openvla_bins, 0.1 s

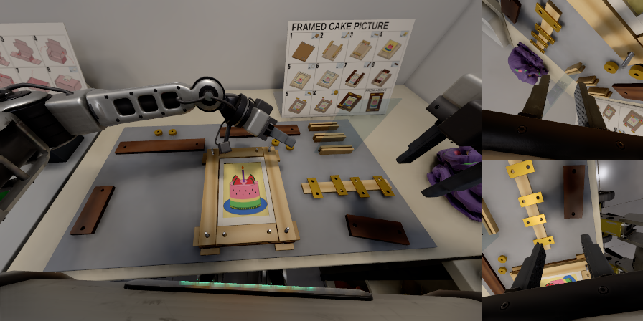R 270 18 241, 0 60 80, 5 80 -60, 48. L 110 -53 399, 84 37 39, -23 -41 88, 34. Base. Head 2 53. Camera 406, 0 -60 -80

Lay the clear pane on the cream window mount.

128 128 128 128 128 128 112 136 124 130 143 134 129 79 128 128 128 128 128
